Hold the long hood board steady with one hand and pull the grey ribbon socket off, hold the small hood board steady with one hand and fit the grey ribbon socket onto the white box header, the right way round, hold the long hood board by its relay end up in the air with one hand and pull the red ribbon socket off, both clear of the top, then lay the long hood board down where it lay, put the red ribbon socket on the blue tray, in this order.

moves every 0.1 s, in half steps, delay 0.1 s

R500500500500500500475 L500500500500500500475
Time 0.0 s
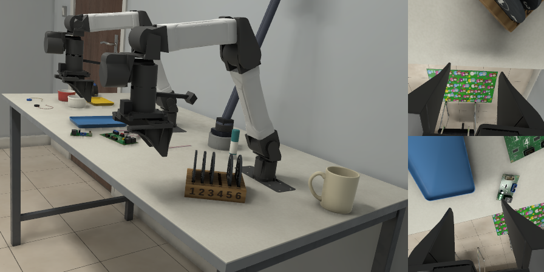C514 R404568604501600499553498415075 L481570480498600502554502416075

R505498497499500504500 L492498511501504504500
R509496493498498512463 L481496530504512511460
R521498479496496524500 L464494563513520520474
R534502461491494535500 L446494603522532528467
R551502441483490548500 L429502637531540533500
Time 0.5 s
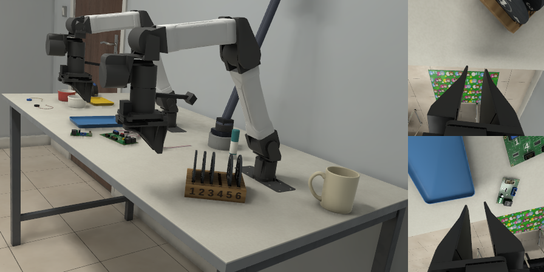C514 R406570604501600499554499416025 L480570484497600504551505414014

R564506427476488555500 L418512654538544532500
R576514422469488556500 L411514661542546531500
R589522416463488555500 L403508659544548533500
R596526415458490550500 L405506664544550531500
R600526416455490546500 L407510664546552531500
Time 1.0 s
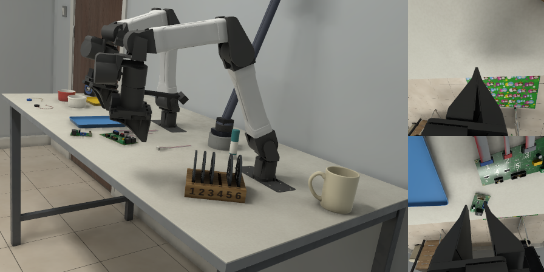C514 R426573594479597487565504424025 L468572510488596525525528407000

R592526423454490538500 L406512666548552531500
R579524435457492530500 L412514671550554530500
R556522450464496521500 L418516672555554524500
R530518464 L425518675556556520500
R506508473 L435522676558556517500
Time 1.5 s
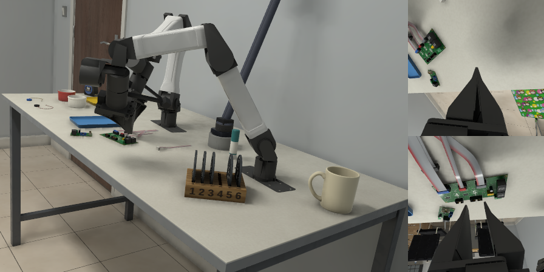C514 R447581586469589466574500433025 L454574538488585552493551415000

R495500479484506510500 L445526678557556513500
L454530669553552510500
L465534652548548505500
R495494491 L476536620540538504500
L484534580530526504500
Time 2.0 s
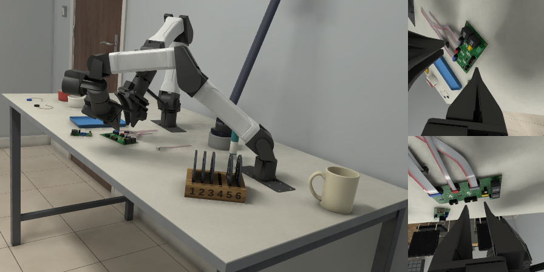C514 R447582584467587463574499432025 L441579565497568573464567435000

L495528546520516501500
L501514522
hold
hold
L503500509
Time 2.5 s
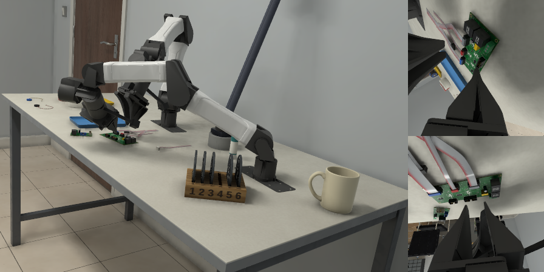C514 R447582583467586462573499432025 L438583574502560580455572447000

L504490511506500499500
L504476517506500501500
L504474525508498503500
L503476533510496503500
L502474543511496506500
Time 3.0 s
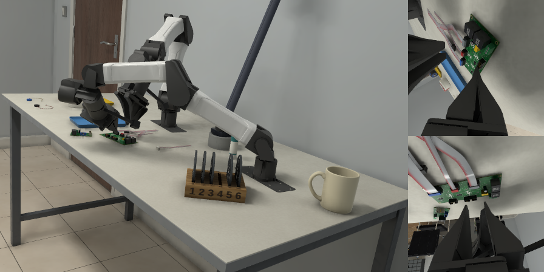C514 R447582583466586462573499432025 L439584575503560580457573447000

L501468549
L499468550513498510500
L500470551513498508500
L499474546
R499498496 L502484541511498506500
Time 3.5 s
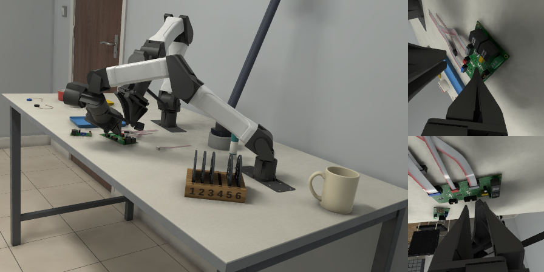C514 R447582583466586462573499432025 L441586580503558582460575448000

R501510496498502500500 L505514533508500499500
R503524496501500494500 L509540524507500493500
R501536494501500492500 L508542517505500495500
R499546494501498492500 L506548511503500494500
R501550496501498492500 L511582494487500494500
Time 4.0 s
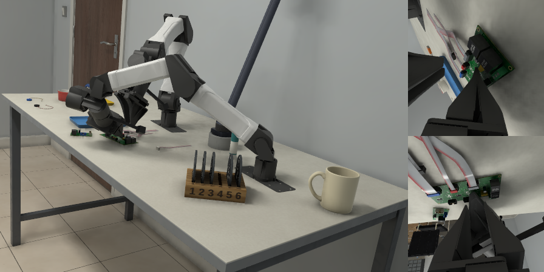C514 R447583583467587463573499432025 L442590583503556582461577449000

R498546498501498492500 L512618473470502496500
R498536498 L517652456458502496500
R499528496 L525684443446502494500
L533714428437504490500
R502516498 L541738415427504489500
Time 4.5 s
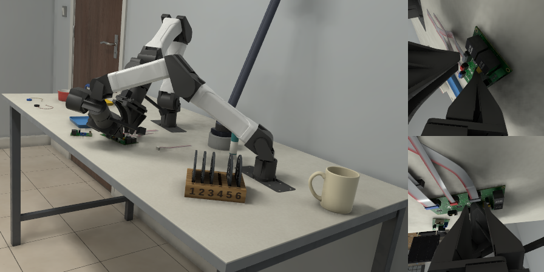C514 R446588583469588464573498432025 L442591583504556582462577449000

L544742411425504489500
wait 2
R500514500501502496500
R500514502503506496500
R500516502503506494500
R500518502503508494500
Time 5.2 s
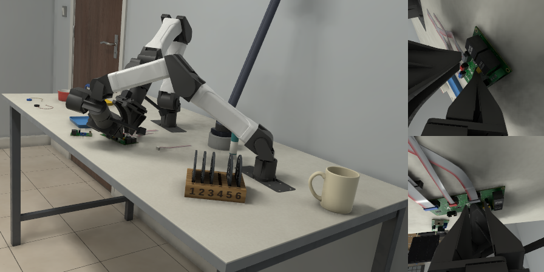C514 R446589583470588464573497432025 L442593583504557582462577449000

R500518502503506494500
hold
hold
hold
hold
R500508500501504496475
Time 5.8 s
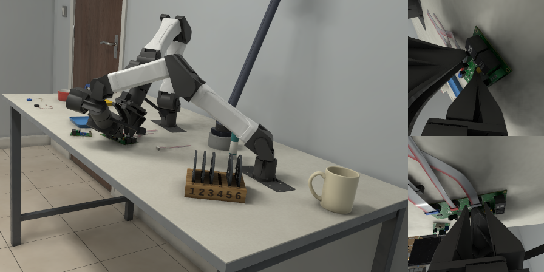C514 R447590584470589466572498431025 L442593583504557582462577449000

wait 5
R489476478488504502500
R482446459477504507500
R476426446470504510500
R471410437464504513500
R468402432461504514500
R468396432
R471396437463502515500
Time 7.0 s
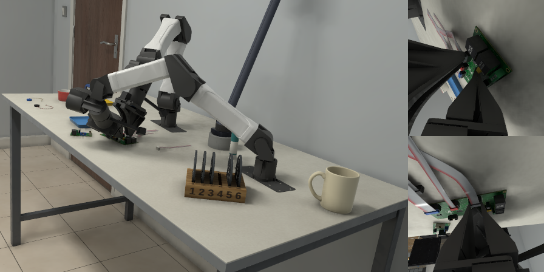C514 R446590583470589465572497430016 L442593583504557582462577449000

R474400446468502511500
R485422467481500507500
R501466504500500498500
R512492528513500492500
R516500539520498489500
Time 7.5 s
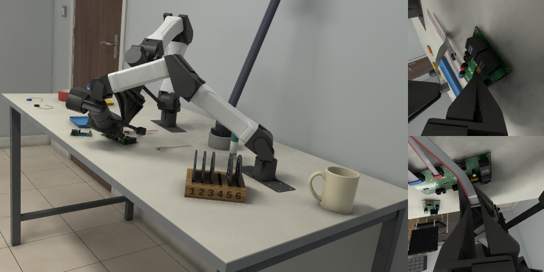C514 R444578577466583455572492431016 L442593583504557582462577449000

R515498535518498491500
R512496526513498492500
R509496518509498493500
hold
hold
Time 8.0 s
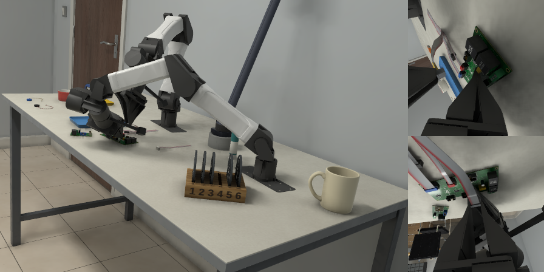C514 R446580582469587462572496431016 L442593583504557582462577449000

hold
R484480510500510500500 L529688428438504493500
R462470523498524502500 L517640444450502497500
R436464549500546502500 L510592459464502499500
R415460570502564500500 L508548473476502498500
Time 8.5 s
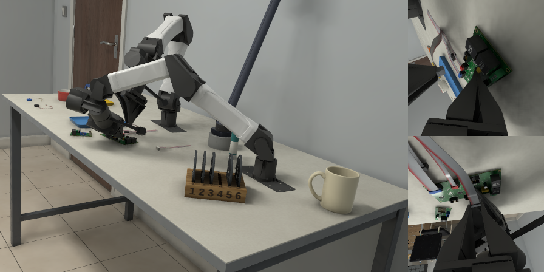C514 R446580584469588465571497430016 L442592583504557582462577449000

R401470566506576499500 L503502480488500502500
R394486545509578497500 L497460481497500504500
R394508492504568499500 L485444478495490503500
R397530448500552498500 L472434473493480503500
R408544440 L445428465493462505500
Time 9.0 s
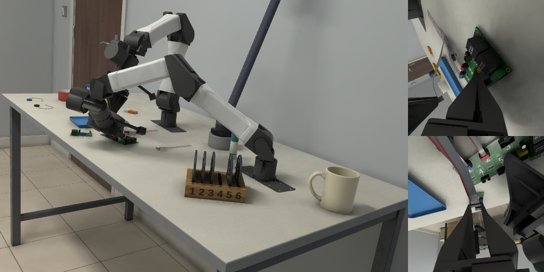C514 R430576592459589478542497409016 L442590582503556583462577449000

R417540447494518499500 L417418457493444507500
R424526466 L390414453499430510500
R434514482491508505500 L369424456502422510500
R452504485 L351458471509418509500
R466498483 L338490490513420506500
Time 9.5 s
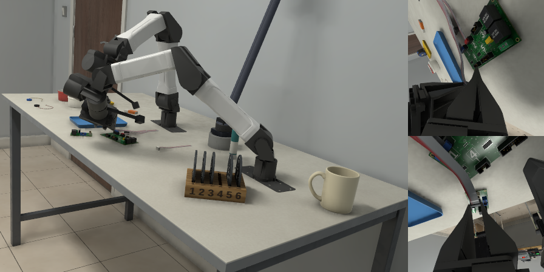C514 R417585587460591489525499403016 L435582577488558580475577441000

L340504516519426505500
L345508537525432506500
L361526540528442502500
L387538536524452500500
L425546531519466497500
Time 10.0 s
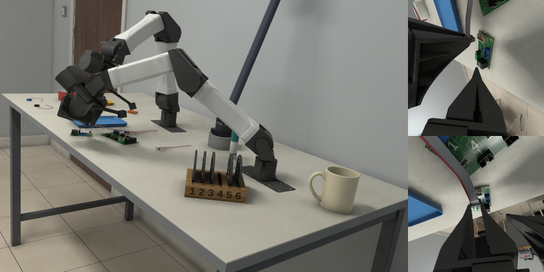C514 R414585587459591489524499403016 L410580577453550573499582443000

L456550524513476496500
L474538514507484497500
L482528509
L489528506
hold
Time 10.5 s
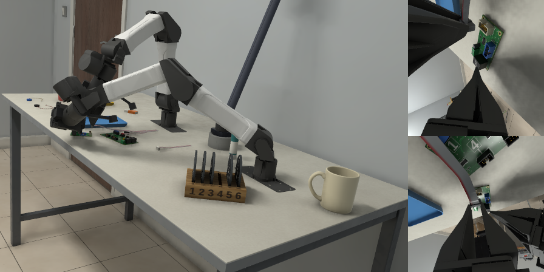C514 R414585587459591489524499403016 L402585580445546570508586450000

L497534506501496496500
R490496488 L501542504
R495498495491496505500 L503550505499498494500
R495500495489496506500 L505552507501500494500
R493508495 L505554509503500496500
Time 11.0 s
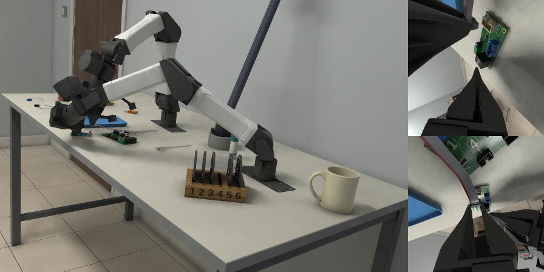C514 R414585587459590488524498403016 L401585580444545570508586450000

R496518499493496503500 L506554511
R495522495496496501500 L511560510501500494500
R493518493 L526594500495498481500
R495516495 L544634490485496467500
L550648487483496463500
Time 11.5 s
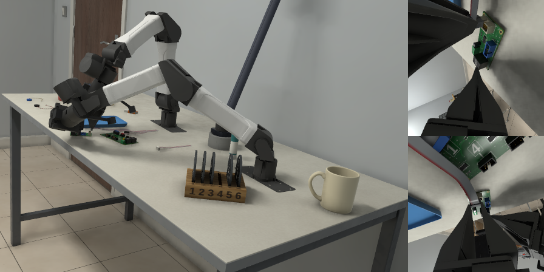C514 R413588587458590487525498403016 L401586580443543570506587451000

R498516500498498498500 L553654486482496459500
L555654486482496459500
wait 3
R496514497
R490514497498500500500
R489516494
